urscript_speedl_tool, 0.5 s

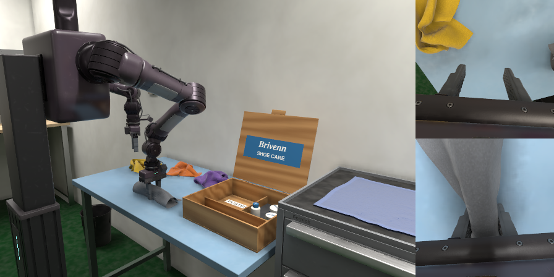R -236 509 1201, 1 100 0, -69 0 -72, 34. L -375 366 1473, 0 100 0, 36 0 -93, 60. Base. Camera 523, 0 21 98, 100 0 0

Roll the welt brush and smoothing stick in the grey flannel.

speedl(in_tool([-0.001, 0.000, 0.000, 0.00, -0.01, 0.00]), a=5) # right
rq_move(191) # right
speedl(in_tool([0.000, 0.000, 0.000, 0.00, 0.00, 0.00]), a=5) # left
rq_move(116) # left
set_base([0.000, 0.000, 0.000])
